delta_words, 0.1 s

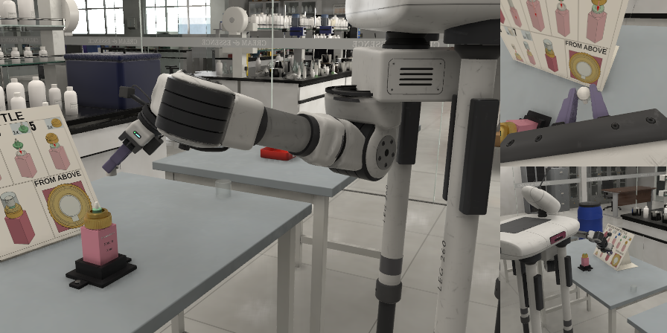R -293 272 1075, -70 71 5, 8 0 100, 22. Base. Camera 428, 0 25 97, 100 0 0

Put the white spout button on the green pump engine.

R right 24 up 7 near 47 cw 7 close 7 B500500500
